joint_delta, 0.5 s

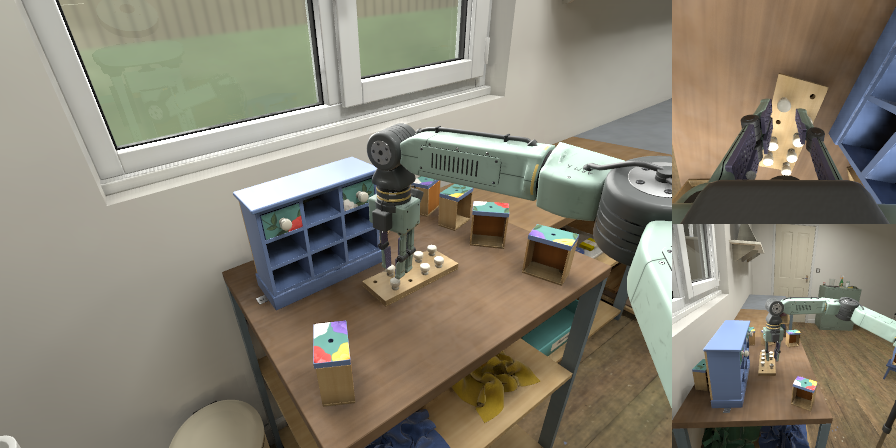R joints 54 104 -95 71 105 -90 -89, 816 -192 82, 1 0 -100, 96 26 1, 30. Torso joints 572. Base. Camera 321 188 528, 78 -40 -48, -50 -86 -10

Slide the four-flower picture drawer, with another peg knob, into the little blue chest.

R498485480507490521499500 B500500500
